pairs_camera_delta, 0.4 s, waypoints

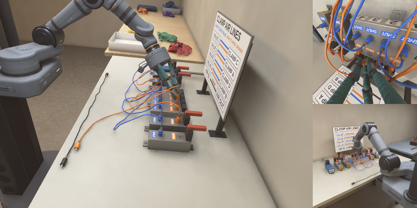R 84 -48 901, 46 89 4, -61 29 74, 17. Base. Camera 1362, 10 -83 -54

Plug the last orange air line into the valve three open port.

position x=-1 y=+2 z=+1 rotation rx=+0.1 ry=+0.0 rz=+0.0 grip=-17 | base forward=+0 left=+0 turn_left=+0.0
